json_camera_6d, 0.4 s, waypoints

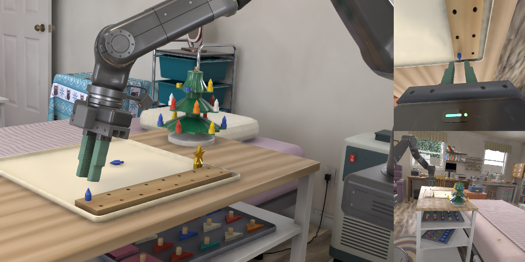R -189 73 940, -22 97 4, 73 19 -65, 22. Base. Camera 1158, 6 -97 -22
{"arm": {"position": [-0.189, 0.073, 0.940], "rotation": [0.643, 0.119, 0.757, 0.733, 0.193, -0.653], "gripper": 0.022}, "base": [0.000, 0.000, 0.000]}

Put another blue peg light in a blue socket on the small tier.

{"arm": {"position": [-0.189, 0.073, 0.940], "rotation": [0.883, 0.208, 0.421, 0.376, 0.226, -0.899], "gripper": 0.022}, "base": [0.000, 0.000, 0.000]}
